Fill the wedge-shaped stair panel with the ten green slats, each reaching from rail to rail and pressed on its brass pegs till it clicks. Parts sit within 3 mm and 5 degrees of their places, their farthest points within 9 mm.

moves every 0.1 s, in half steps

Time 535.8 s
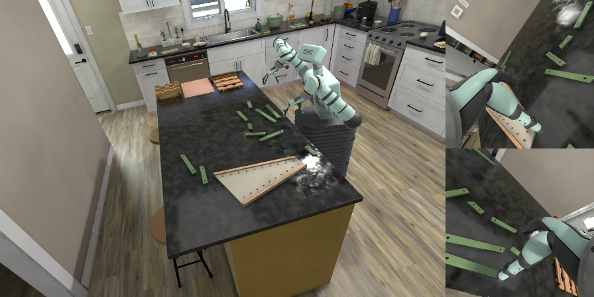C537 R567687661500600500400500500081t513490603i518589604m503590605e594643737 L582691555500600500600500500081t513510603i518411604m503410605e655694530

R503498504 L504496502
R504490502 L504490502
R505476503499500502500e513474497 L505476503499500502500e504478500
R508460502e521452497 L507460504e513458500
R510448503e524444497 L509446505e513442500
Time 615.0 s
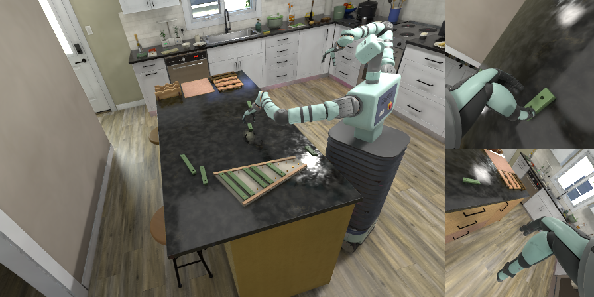C537 R662663659500600500452500587081t513490603i518589604m503590605e745622664 L522736617500600500600500505042t513488605i517433606m504433605e565688544

L504528509
L503520499
hold
L503498499500502500500
L503496499
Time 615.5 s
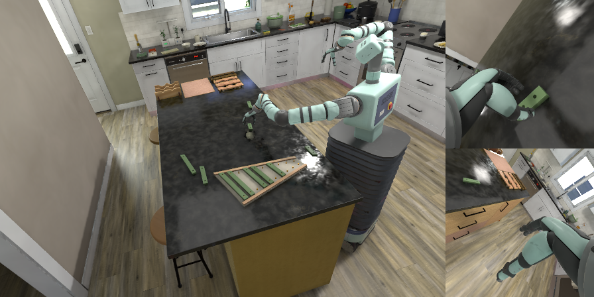C537 R662663659500600500452500587081t513490603i518589604m503590605e745622664 L522739617500600500600500504042t513488605i517433606m504433605e566690546

hold
L502498496t500496500i500503500m500503500
L503508495501500503500t500493500i500505500m500505500
L503518495501498503500i500505500m500505500
L502520496t500495500i500506500m500505500
L503514499t500495500i500506500m500505500
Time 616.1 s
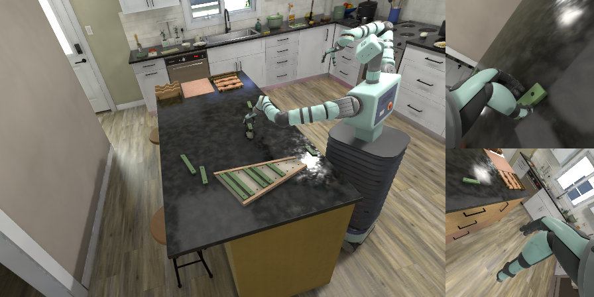C537 R662663659500600500452500587081t513490603i518589604m503590605e745622664 L522743617499600500600501504030t513482605i517439606m504439605e566692545

L503506499t500495500i500506500m500505500
Lt500495500i500506500m500505500
Lt500500499i500501500m500506500
Lt500497499i500503499m500501499
Lt501492498i500505498m500501499
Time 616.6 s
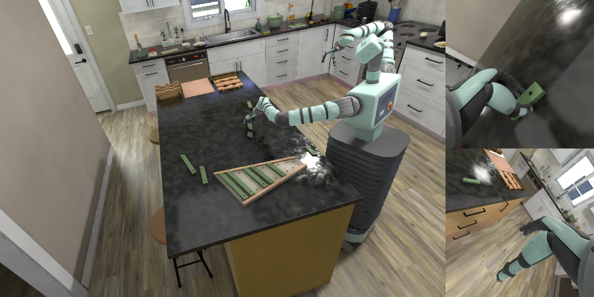C537 R662663659500600500452500587081t513490603i518589604m503590605e745622664 L522744617499600501600501504023t513480605i517444606m504444606e566693545

L503494499t501487497i500507498m500501499
L503478499t501487497m500503499
L503458499i500507498
L503436499
L503420499
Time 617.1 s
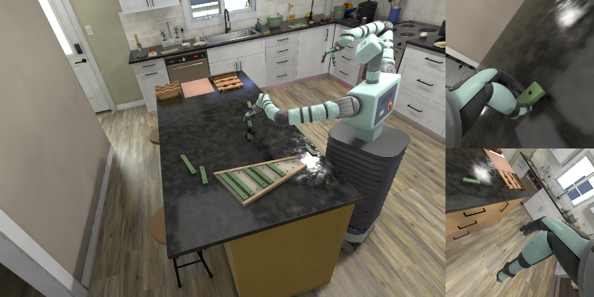C537 R662663659500600500452500587081t513490603i518589604m503590605e745622664 L522737617499600501600501504022t513478604i518444605m504443605e565689545

L503410499
L503410499
L501418498
L503434499
L503462499
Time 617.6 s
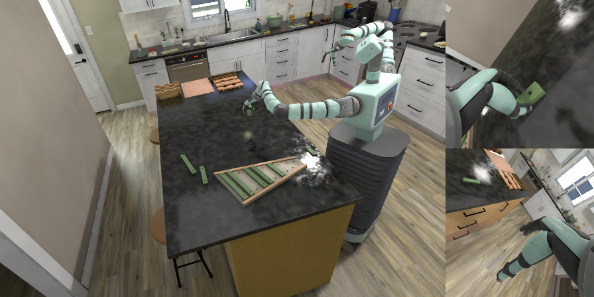C537 R662663659500600500452500587081t513490603i518589604m503590605e745622664 L522715617499600501600501504022t513478604i518444605m504443605e564680545

hold
hold
hold
hold
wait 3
B497501501
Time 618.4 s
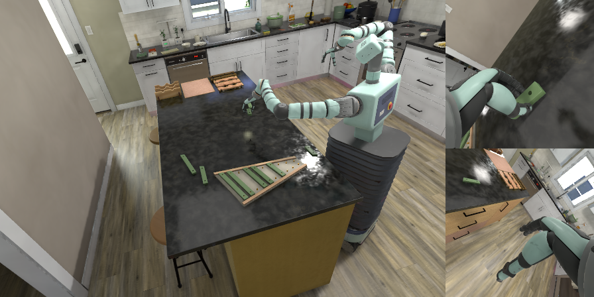C537 R662663659500600500452500587081t513490603i518589604m503590605e745622664 L522714617499600501600501504022t513478604i518444605m504443605e564679545

B490503503
L503496495 B480506506
B470510510
B460513513
B451515515
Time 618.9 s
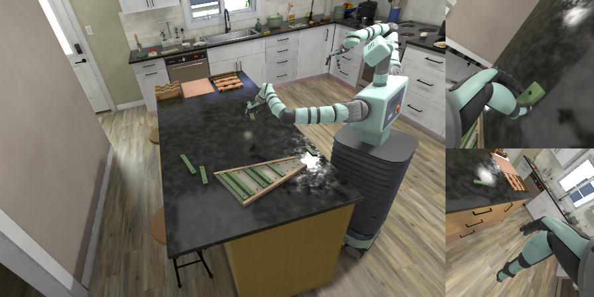C537 R665663643500600500449500586081t513490603i518589604m503590605e748622653 L527714596499600500600501508022t513478604i518444605m504443605e570679528

B445516517
B441517519
B438518520
B437519520
B439519520
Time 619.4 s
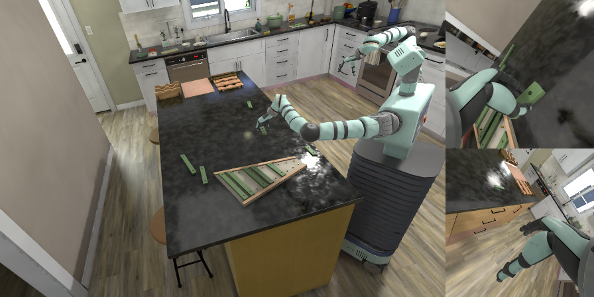C537 R674663609500600500442500582081t513490603i518589604m503590605e755622626 L540714552499600500599501515022t513478604i518444605m504443605e587679489

B442518519
B446516517
B453514515
B461512513
B470509509
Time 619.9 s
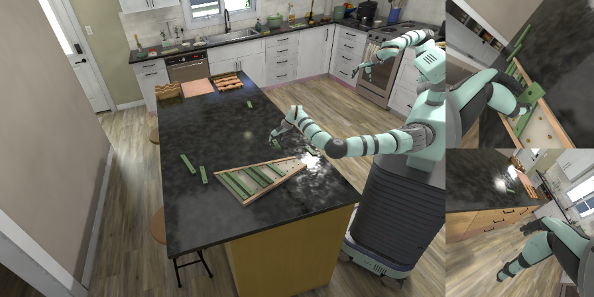C537 R683663582500600500438500578081t513490603i518589604m503590605e762622604 L552714517499600501598501521022t513478604i518444605m504443605e604679457

B480506506
B491503503
L497500505498500499500
L497500505
hold
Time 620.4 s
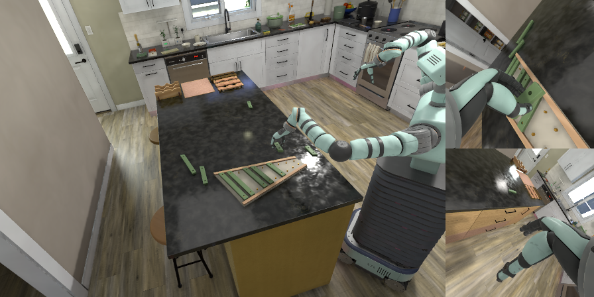C537 R683663580500600500437500578081t513490603i518589604m503590605e764622599 L553715514500600500598500522022t513478604i518444605m504443605e607679451

hold
hold
hold
hold
hold
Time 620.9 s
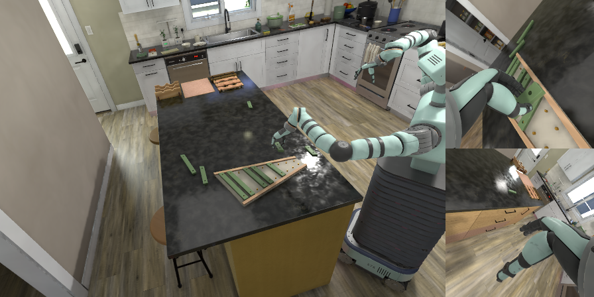C537 R684663579500600500437500578081t513490603i518589604m503590605e764622599 L553714513500600500598500522022t513478604i518444605m504443605e607679450

L513504500500508500500
L526510497500516500500
L526508493500528500500
L521506493500540500500
R504496497 L521508495500550500500
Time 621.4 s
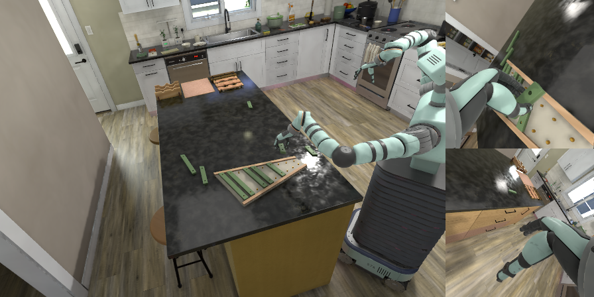C537 R684663580500600500437500578081t513490603i518589604m503590605e764622599 L558717513499600500600501496022t513478604i518444605m504443605e608681443

L521508497500558500500
L521508497501560498500
L521510497501562498500
L523510498500562500500
L522508496500562500500m500504498
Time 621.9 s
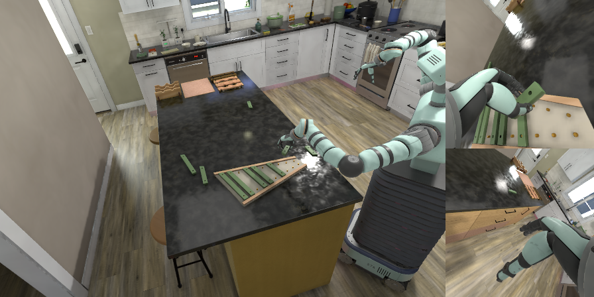C537 R684663580500600500437500578081t513490603i518589604m503590605e764622599 L564720512500600500582500442022t513478604i518444605m504443605e611683431

L522508496500562500500
L524508497500562500500
L523508498500562500500
L521510497500562500500
L521510497500562500500
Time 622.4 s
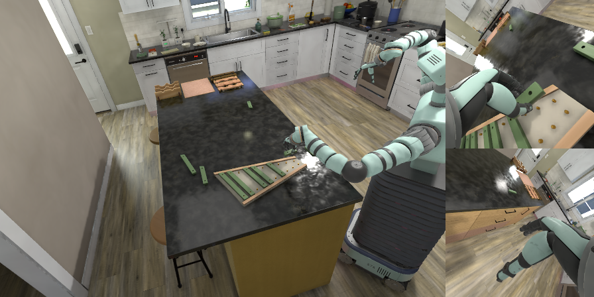C537 R684663580500600500437500578081t513490603i518589604m503590605e764622599 L570724512500600500536500407021t513478604i518445605m504444605e613686426

L521510497500562500500
L522512496500564500500
L521510497500564500500
L521510497500562500500
L521512497500562500500
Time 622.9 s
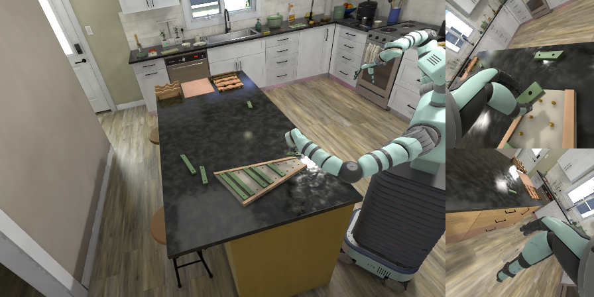C537 R684663580500600500437500578081t513490603i518589604m503590605e764622599 L575728511500600501477501403021t513478604i518445605m504444605e612692431

L519516498497562501500
L516516499497562501500
L516516499500560500500
L513516500500556500500
L509514500499550502500
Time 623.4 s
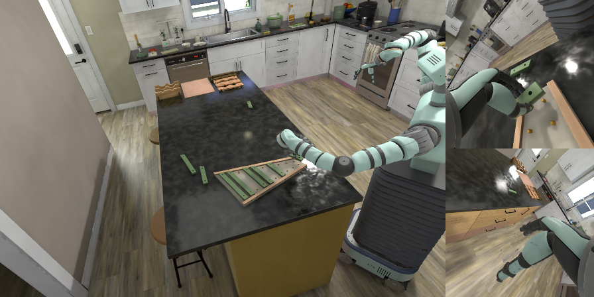C537 R684663580500600500437500578081t513490603i518589604m503590605e764622599 L578733511500600500429501430021t513478604i518445605m504444605e610695444

L504514500499542502500
L503518499499530502500
L503520499499516502500
L504512497498506499500
L504502497
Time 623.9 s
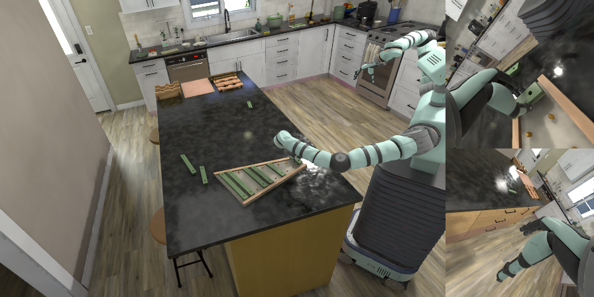C537 R684663580500600500437500578081t513490603i518589604m503590605e764622599 L578738510501600500416500445021t513478604i518445605m504444605e610696451

hold
hold
L503498499501498503500
L503500499501496503500
L503502499500496500500
L503504499
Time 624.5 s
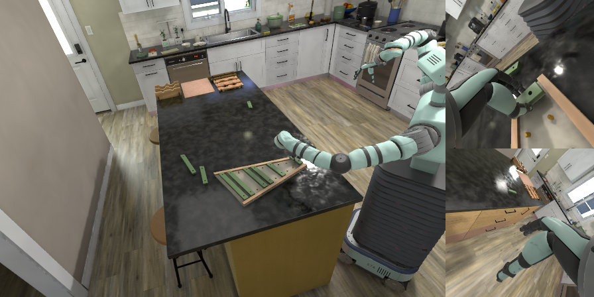C537 R684663580500600500437500578081t513490603i518589604m503590605e764622599 L579738510500600500418500443021t513478604i518445605m504444605e610696450

L503508499
L503508499
hold
hold
hold
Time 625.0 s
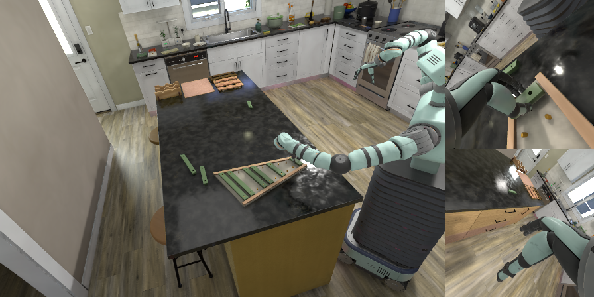C537 R684663580500600500437500578081t513490603i518589604m503590605e764622599 L579740510500600500418500443021t513478604i518445605m504444605e610697450

L503506499t503479493i499513496m500507498
L503514499t505467486i499521492m500511496
L502516501t505463481i499525489m501513495
L502518501t505462481i499525489
L503524499
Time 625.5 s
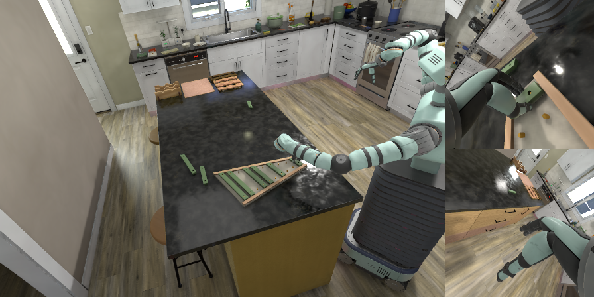C537 R685663579499600500437500578081t513490603i518589604m503590605e764622599 L579742510499600501418500443019t513478604i517446605m505445604e610698451

L502530501
L502530501t505462481
L500524500
L500510500
L500498500
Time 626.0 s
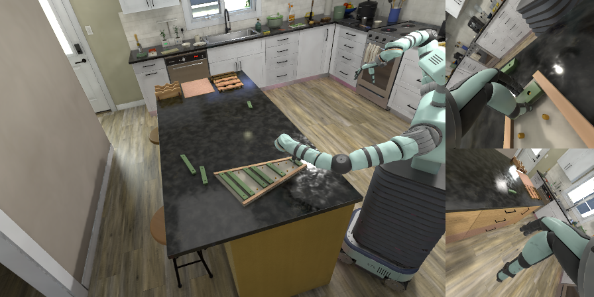C537 R684663580500600500437500578081t513490603i518589604m503590605e764622599 L579743510499600500418500443019t513478604i516447604m505446604e611699452

L500492500
L501488498
L503488499
hold
hold
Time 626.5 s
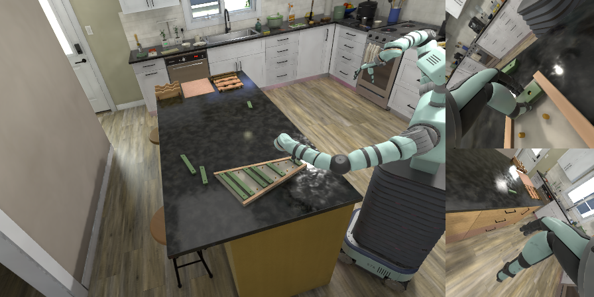C537 R684663580500600500437500578081t513490603i518589604m503590605e764622599 L578742510500600500418500443020t513478604i516446605m505445604e610698451

hold
L503496499t503470488i500519492m499509496
L503498499t501489497i500507498m500503499
L503498499t500501500i501500500m501500500
Lt500501500i501499500m501499500
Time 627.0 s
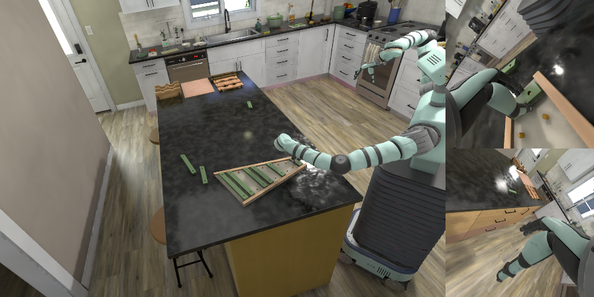C537 R684663580500600500437500578081t513490603i518589604m503590605e764622599 L578742510500600500418500443023t512480605i516445605m505444605e610698451

L503492499t500501500i500498500m500498500
L503490499t500501500i500498500m500498500
L503482499t500506499i500495500m500494500
L504474500t501510499i500490500m499490500
L509464505500502500500t500508500i501492500m499492500
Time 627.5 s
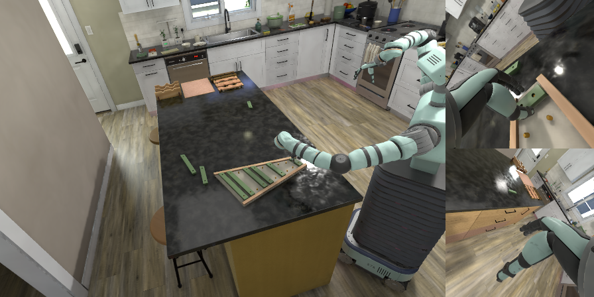C537 R684663580500600500437500578081t513490603i518589604m503590605e764622599 L579738511500600500418500443038t513487604i517437605m505436605e610697450

L516458513500506500500t500504500
L537466530500512500500
L555480546500516500500t500499500
L568490557500518500500
L572496561500520500500
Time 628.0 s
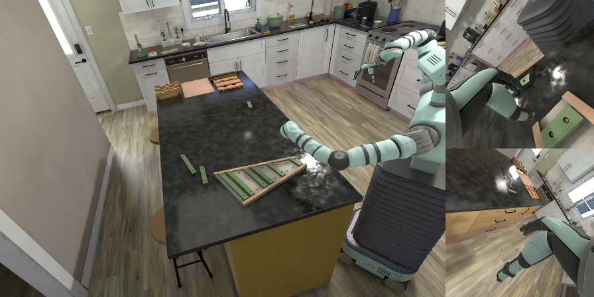C537 R684663580500600500437500578081t513490603i518589604m503590605e764622599 L591732522499600500411499455042t513488604i517434605m504433605e610695454

L570498560501520498500
L566500556501518498500
L555510546500516500500
L543520535500514500500
L524528519503510499500
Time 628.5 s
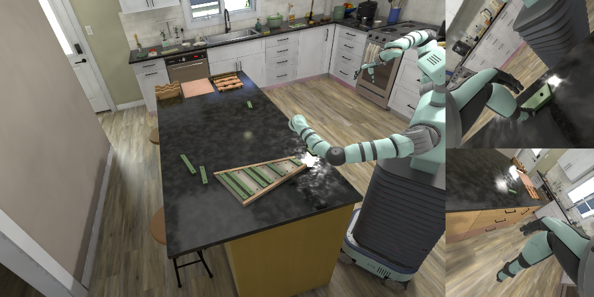C537 R684663580500600500437500578081t513490603i518589604m503590605e764622599 L606736535500600500405500470042t513488604i517434605m504433605e611698464

L511528505
L504516497
L502504496
hold
hold
L500510500499500502500t500497500i500503500m499502500
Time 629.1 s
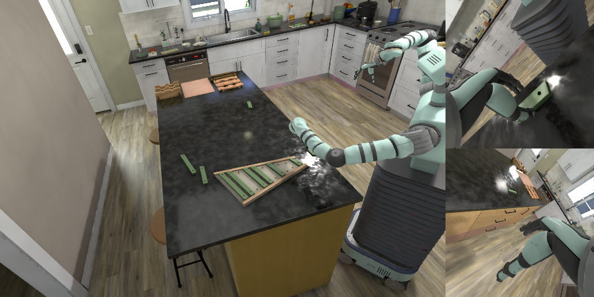C537 R684663580500600500437500578081t513490603i518589604m503590605e764622599 L606740535500600501405500470042t513488604i517434605m504433605e612701465

L498520499497500501500t500495500i500505500m499504500
L499520497t500495500m500504500
L501514498t500496500i500505500m500504500
L503506499t500496500i500505500m500504500
Lt500496500i500505500m500504500
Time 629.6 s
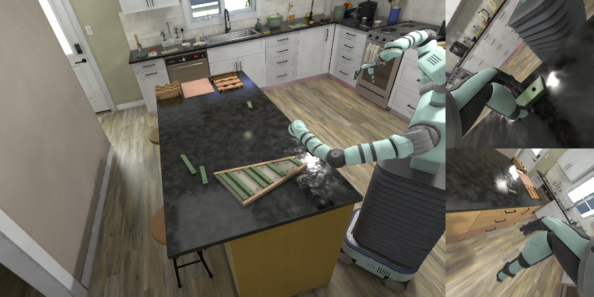C537 R684663580500600500437500578081t513490603i518589604m503590605e764622599 L606744535500600499404500470030t513483604i517441605m503439605e613703466

Lt500496500i500505500m500504500
Lt500496500i500505500m500504500
Lt500496500i500503500m500504500
L501494498t500501500i500499500m500504500
L501480498i500499500m500504500
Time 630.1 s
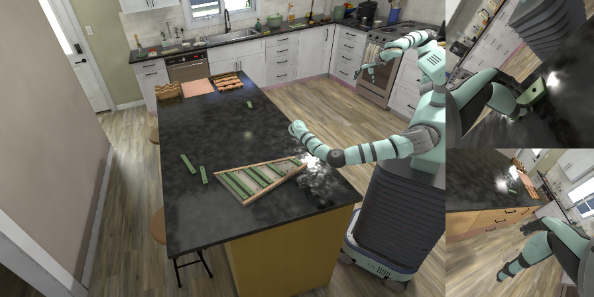C537 R684663580500600500437500578081t513490603i518589604m503590605e764622599 L606744535500600499405500470024t513480605i517444606m503444605e613703466

L501464498500498500500t500495499i500504499m500500499
L501462498500486500500t500489498i500507498m500500499
L500468496500470500500t501486497i500509498m500501499
L495472493500456500500m500503499
L489474490502448501500
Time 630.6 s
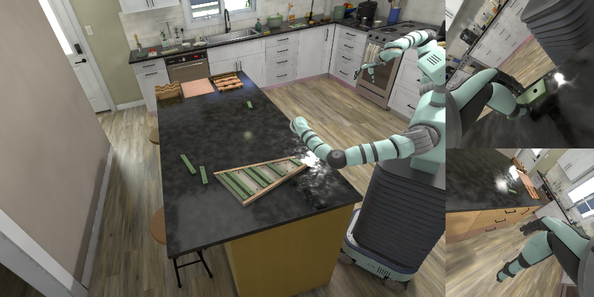C537 R684663580500600500437500578081t513490603i518589604m503590605e764622599 L605736534500600499413499451022t512479604i518445606m503444605e611700460

L483478485500444500500t501489498
L480482481501440498500
L479486480501438498500
L477492479500438500500
L477494479500438500500
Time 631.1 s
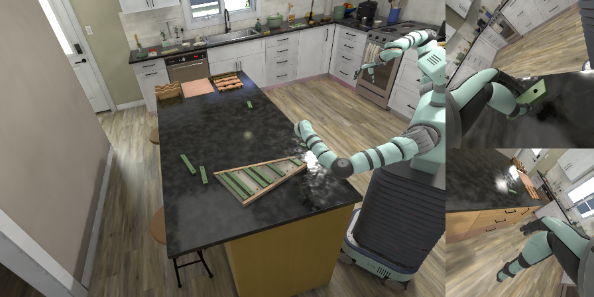C537 R684663580500600500437500578081t513490603i518589604m503590605e764622599 L599732530500600499453499412022t512479605i518445606m503444605e611699444

L477496479502438501500
L475496478502438501500
L475496478500438500500
L477498479500438500500
L477498479500440500500e505492476
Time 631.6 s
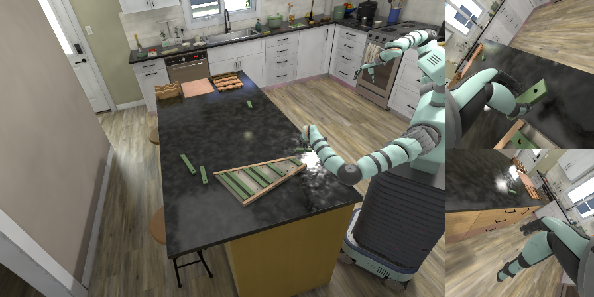C537 R684663580500600500437500578081t513490603i518589604m503590605e764622599 L592732524500600500511500401022t512479605i518445606m503444605e613696432

L476496481500438500500e505494482
L476496481500438500500
L477498479500438500500
L477498479500438500500
L476496481500436500500
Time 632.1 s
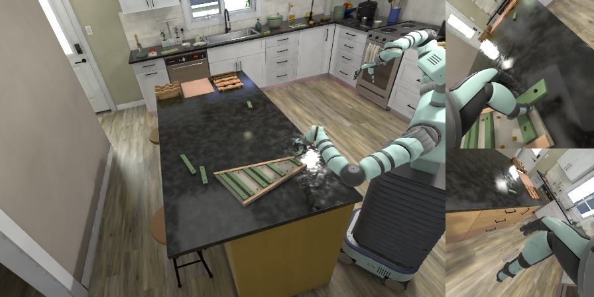C537 R684663580500600500437500578081t513490603i518589604m503590605e764622599 L584732519501600500564500423022t512479605i518445606m503444605e613693428

L477496479500436500500t502489497
L477496479500438500500
L476496481500438500500
L478496482500438500500
L479496480499438502500
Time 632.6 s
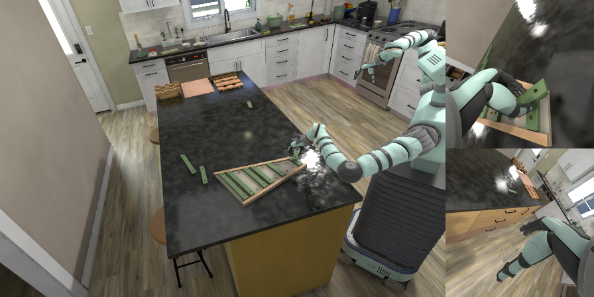C537 R684663580500600500437500578081t513490603i518589604m503590605e764622599 L577732513501600500596499472022t513479604i518445606m503444605e612692432

L477498479499438502500
L476498481500438500500
L478500482500438500500
L479502483500440500500
L483504485500448500500
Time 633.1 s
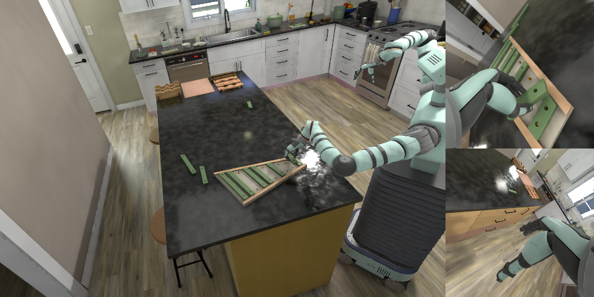C537 R684663580500600500437500578081t513490603i518589604m503590605e764622599 L570733508500600501595500530022t513479604i518445606m503444605e610691442

L487508487500456500500
L491514491500466500500
L499518497500478500500
L502512496
L503502499499498502500
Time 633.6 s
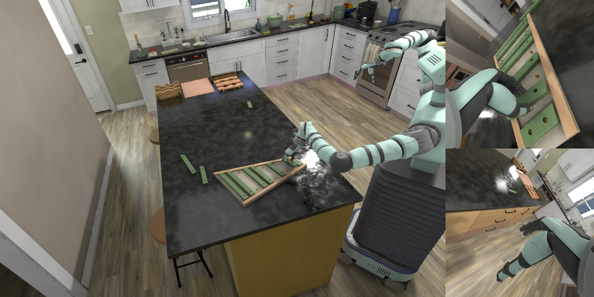C537 R684663580500600500437500578081t513490603i518589604m503590605e764622599 L568737506500600501584499555022t513479604i518445606m503444605e609692447

L503498499
hold
hold
L503496499507498504500
L505496498514498507500
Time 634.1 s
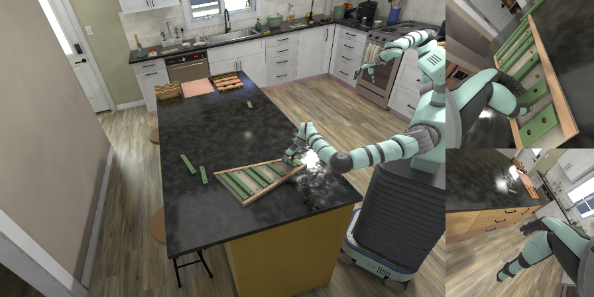C537 R684663580500600500437500578081t513490603i518589604m503590605e764622599 L568738506498600504583500555022t513479604i518445606m503444605e609692446

L506494496515498510500
L504494496515498510500
hold
L503496499504498502500
hold
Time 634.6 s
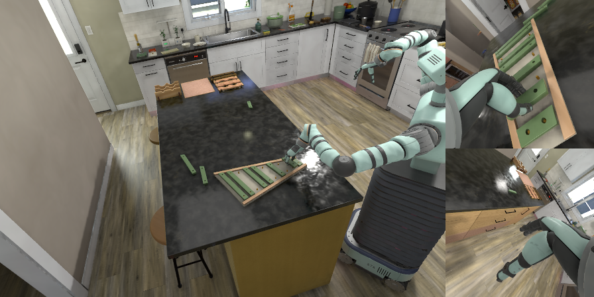C537 R684663580500600500437500578081t513490603i518589604m503590605e764622599 L568737506492599513582499557022t513479604i518445606m503444605e610693442

hold
L500500500
L498502499502502501500
L501504498
L503506499
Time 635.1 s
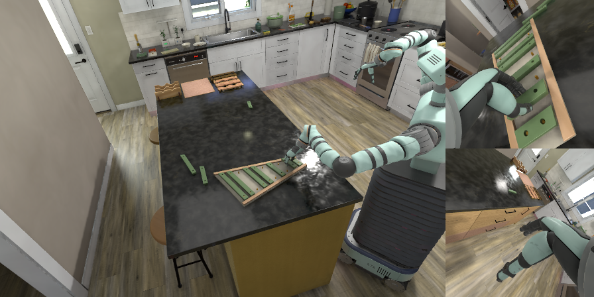C537 R684663580500600500437500578081t513490603i518589604m503590605e764622599 L568739506492599513583499556022t513479604i518445606m503444605e610694441

L503508499
L503508499
hold
hold
hold
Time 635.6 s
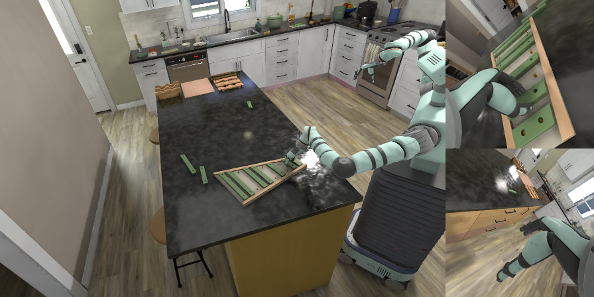C537 R684663580500600500437500578081t513490603i518589604m503590605e764622599 L568740506492599513583499556022t513479604i518445606m503444605e610695441

L503504499t502480494i499515495m501506499
L503512499t504468486i499523490m501510496
L503516499t505463481i499526487m501512495
L503520499t505462481i500527487m500512495
L503524499i502526488
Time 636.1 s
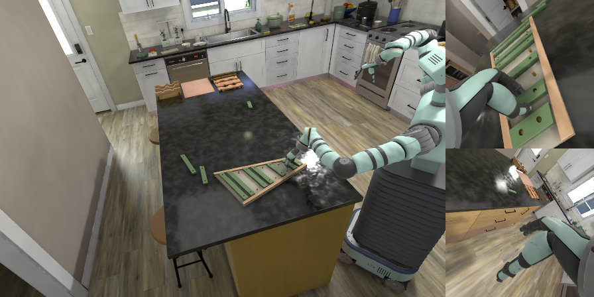C537 R685663580499600500437500578081t513490603i518589604m503590605e764622599 L568742506491599513583500556019t513478604i517446605m504445604e611696441

L501530498m500512496
L500530500
L500528500499500497500
L500514500
L500502500
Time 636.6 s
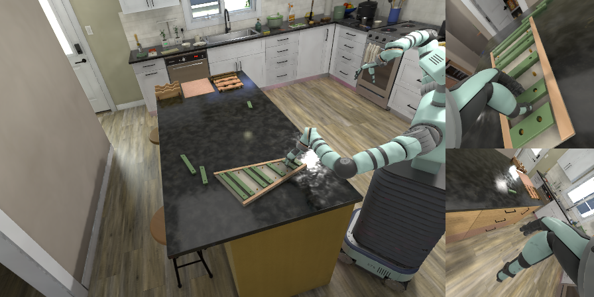C537 R685663580500600500437500578081t513490603i518589604m503590605e764622599 L568742506491599513583500556019t513478604i517446605m504445604e611696441

L500496500
L503492499
L503492499
hold
L503492499
hold
